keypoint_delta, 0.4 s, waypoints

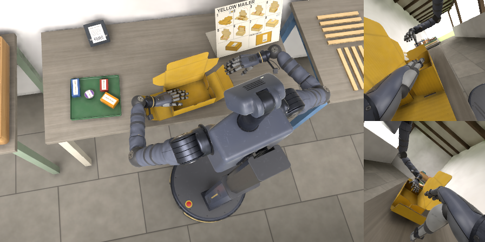R 374 1379 792, -50 86 -14, -82 -51 -24, 96, tips 16 -12 123, 21 105 124, 4 106 125, -13 107 122, -28 104 102. L 52 1524 647, 50 86 -1, -79 46 -42, 29, tips 56 -104 74, 27 -143 97, 4 -153 102, -18 -145 97, -40 -123 85. Base. Camera 1534, 6 94 35, 100 -6 0

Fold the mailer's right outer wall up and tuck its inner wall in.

R500544499441487485471444503t500500500i500501500m500500500r500500500l500501500 L499517499501499489507495495t502501501i500500500m500501501r500500500l501500500 B500500500
